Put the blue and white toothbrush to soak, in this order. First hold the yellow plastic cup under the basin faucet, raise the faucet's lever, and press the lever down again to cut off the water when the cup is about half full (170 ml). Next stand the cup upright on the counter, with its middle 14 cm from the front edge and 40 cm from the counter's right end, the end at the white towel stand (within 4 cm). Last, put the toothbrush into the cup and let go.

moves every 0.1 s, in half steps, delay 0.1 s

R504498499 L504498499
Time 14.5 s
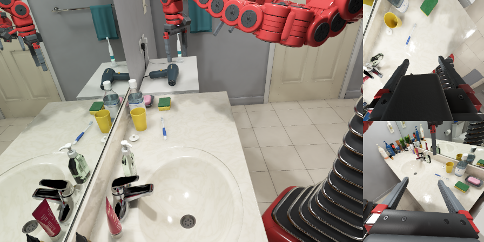C534 R541585551448543426430529566080e620570582 L489597512500600500572500570080e523535477

L497500503503498503500
L490506508509496507500
L481512512513494512500
L477516513518492514500
L473516512519490516500
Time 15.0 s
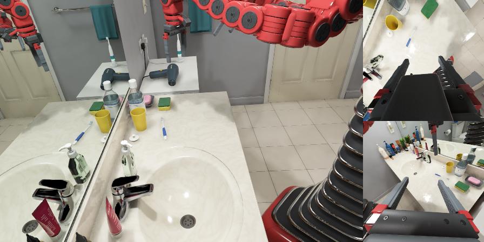C534 R541585551448543426430529565080e620570582 L486599513495600505570499571080e524538475

Re495500504 L472516517519490516500e511546483
L470514518520490518500e515568499
L471512520520490518500e521594526
L471516513521486516500e531606542
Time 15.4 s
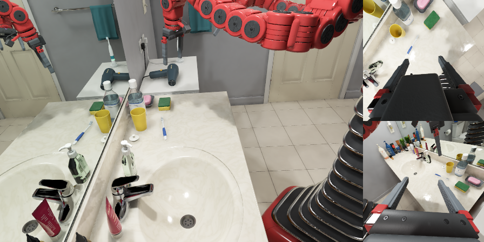C534 R541585551448543426430529565080e620570582 L482602516487598514567498574080e526547474

L473520508520484514500e534598549
L474526504518482513500e533582547
L474528504516482515500e534570545
L458534507522474519500e540578549
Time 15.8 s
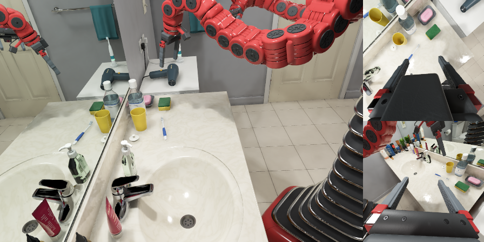C534 R541585551448543426430530565080e620570582 L477605518478595523561495579080e532561481

L445548506527464526500e548594559
L434564499528454530500e552614564
L430576490523448534500e553622561
L431586477515444535500e557624553
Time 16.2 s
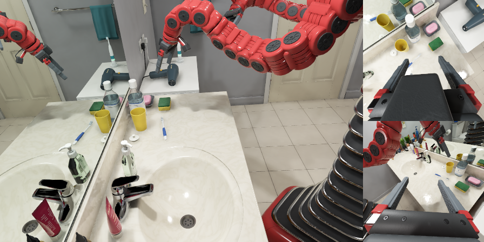C534 R541585551448543426430529565080e620570582 L467614519459586531543489589080e539576489

L433588465508440538500e557616545
L441588456498442541500
L450588453491446540500
L463572458487456535500
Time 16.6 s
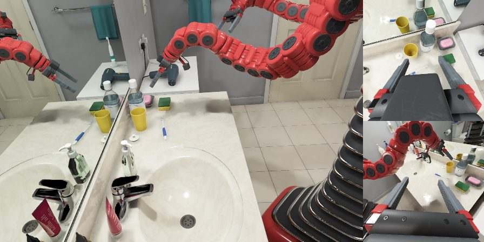C534 R541585551448543426430529565080e620570582 L456629512436575516516493599080e547594495

L475554467487468528500
L484528480
L491510488496490512500
hold
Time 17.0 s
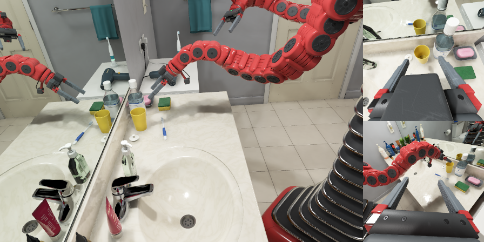C534 R541585551448543426430529565080e620570582 L453636508426568502502499600080e551603497

hold
hold
hold
hold
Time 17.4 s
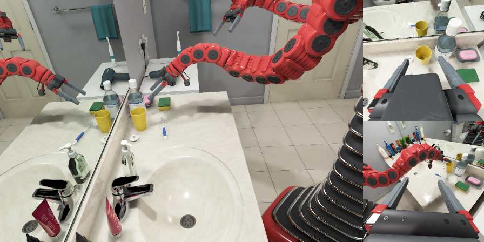C534 R541585551448543426430529565080e620570582 L453636508426567501501500600080e551603497

hold
L503496497
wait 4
R502504499e500504504 L502502499e496504501
R502516499e500516504 L502516499e496516501
R504534499e500534504 L502532499e496534501
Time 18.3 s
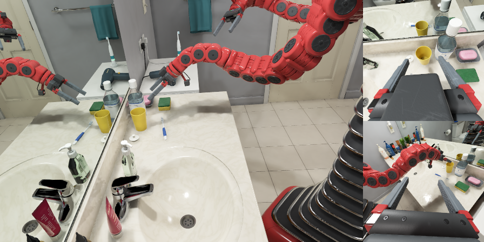C534 R541586551448543426430529565080e620571582 L453636508426567501501500600080e552604497

R504552499e499550503 L502550499e496550500
R504564499e500560500 L502562499e497560497
R501562497e498560501 L502562499e497560499
R501562497e499560503 L502562499e497560499
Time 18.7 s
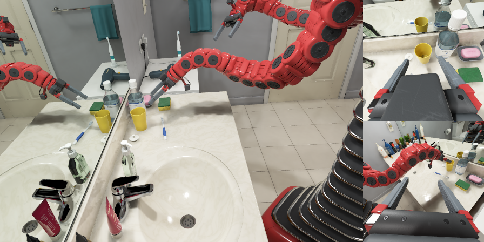C534 R541595551448543426430530565080e620579582 L453646508426567501501499600080e552612497

R501560497e499560503 L504560499e497560499
R504562499e499562503 L503562497e496562500
R504558499e499560503 L502558499e496560500
R504556499e499558503 L502554499e496560500
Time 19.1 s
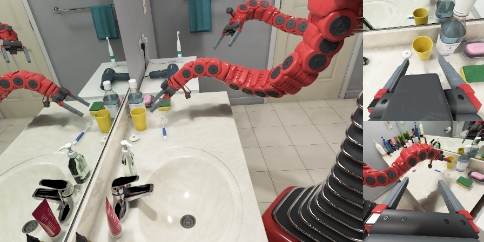C534 R541605551448543426430529565080e620589582 L453656508426567501501500600080e552622497

R502554499e499556503 L503552501e496558500
R502552499e497556503 L502552499e496556501
R502548499e498552505 L502548499e496554501
R503538497e498544505 L501538497e494546502
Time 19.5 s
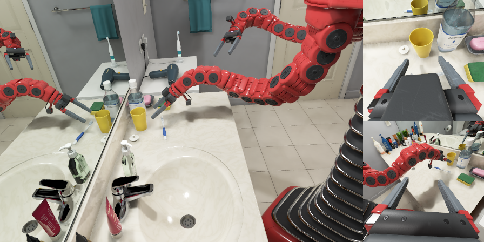C534 R541613551448543426430529566080e620598582 L453663508426567501502499600080e552631497

R503522497
hold
hold
hold
